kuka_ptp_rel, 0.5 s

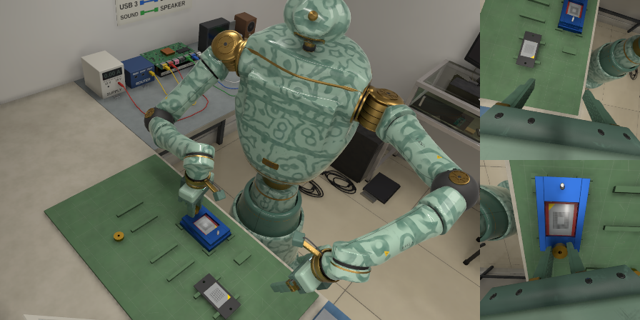R joints 53 24 -56 108 110 -143 -150, 426 -110 62, 0 -1 -100, 100 2 0, 27. L joints 104 48 -111 85 148 -78 123, 514 221 142, -12 -48 -87, -97 24 1, 93. Torso joints 324. Base. Camera 1040 259 935, -68 -28 -68, -49 86 13

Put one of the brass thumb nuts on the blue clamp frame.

R: PTP_REL {A1 2.57, A2 1.74, A3 -3.86, A4 -0.19, A5 -1.95, A6 6.13, A7 34.10}
R: GRIP(0.0)
L: PTP_REL {A1 -0.13, A2 -0.06, A3 -0.01, A4 -0.09, A5 -0.03, A6 0.07, A7 -0.09}
